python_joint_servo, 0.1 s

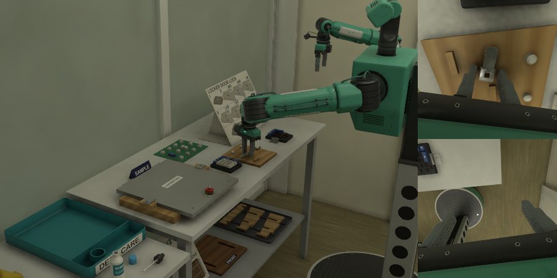R joints 96 82 -78 121 -80 105 -140, 434 -430 1187, 0 1 -100, 0 -100 -1, 110. L joints 81 29 -105 93 -99 71 -46, 588 119 892, 0 0 -100, 93 -37 0, 35. Torso joints 724. Base. Camera -286 2186 1887, 43 -82 -38, -89 -46 0
right.servo_j([1.679, 1.433, -1.357, 2.106, -1.391, 1.829, -2.443])
right.gripper.move(0.110)
left.servo_j([1.419, 0.514, -1.834, 1.619, -1.734, 1.240, -0.804])
left.gripper.move(0.035)
torso.move(0.724)
base.move(0.000, 0.000, 0.000)

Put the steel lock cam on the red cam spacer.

left.servo_j([1.420, 0.516, -1.834, 1.620, -1.732, 1.241, -0.806])
left.gripper.move(0.016)
